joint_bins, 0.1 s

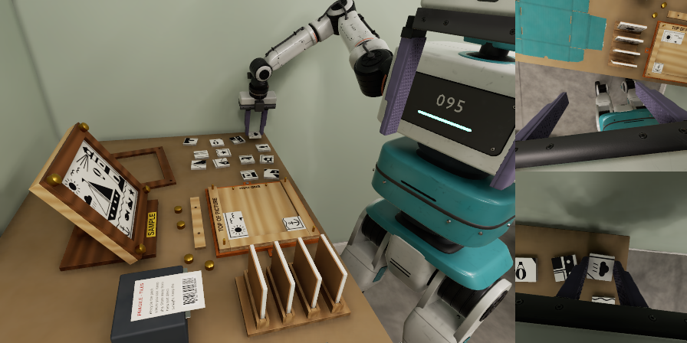R joints 52 124 -87 109 85 -58 101, 138 -665 892, -8 -23 -97, -94 34 0, 47. L joints 144 27 -104 95 138 -98 65, 358 105 1237, 0 0 -100, 0 -100 0, 128. Torso joints 386. Base. Camera 708 260 1391, -46 -71 -53, -85 52 5

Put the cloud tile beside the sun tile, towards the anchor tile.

128 129 138 135 132 120 120 74 128 128 128 128 128 128 128 255 128 128 128 128
